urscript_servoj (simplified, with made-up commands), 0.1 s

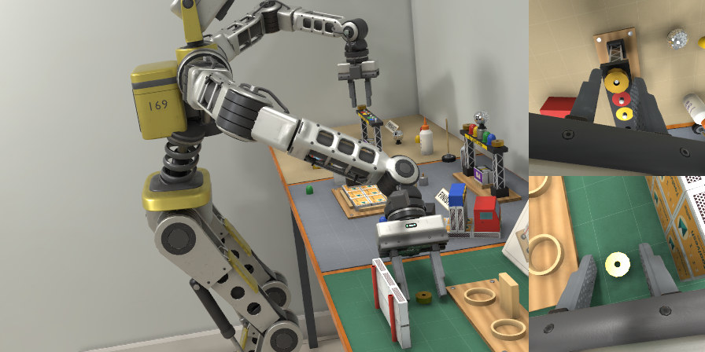R joints 77 81 -107 72 -130 65 107, 348 -720 18, -5 -68 -73, -100 8 0, 47. L joints 113 43 -119 93 -74 77 109, 482 232 140, 0 0 -100, 91 -42 0, 32. Torso joints 378. Base. Camera 73 -1685 542, 5 96 -29, 99 -9 -14
right: servoj([1.3453, 1.4078, -1.8735, 1.2536, -2.2749, 1.1388, 1.8686])
right: rq_move(145)
left: servoj([1.9649, 0.7548, -2.0704, 1.6208, -1.2897, 1.3437, 1.9044])
left: rq_move(180)
set_torso([0.378])
set_base([0.000, 0.000, 0.0000])

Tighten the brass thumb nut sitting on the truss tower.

right: servoj([1.3443, 1.4072, -1.8741, 1.2530, -2.2747, 1.1380, 1.8694])
left: servoj([1.9614, 0.7534, -2.0816, 1.6235, -1.2922, 1.3278, 2.0568])
set_base([0.000, 0.000, -0.0004])
